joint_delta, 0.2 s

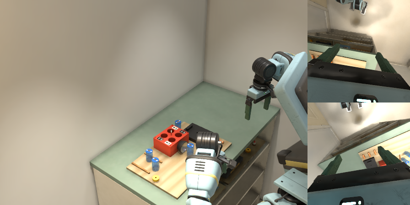R joints 153 12 -89 85 124 -100 76, 432 -6 1179, 0 0 -100, 0 100 0, 110. L joints 113 80 -56 128 -63 105 -120, 341 332 1059, -2 -20 -98, -11 97 -20, 110. Torso joints 392. Base. Camera -299 1060 2031, 68 -49 -54, -60 -80 -3

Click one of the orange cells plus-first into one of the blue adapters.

R501500501499501499500500 L571463424504483505515500 T499
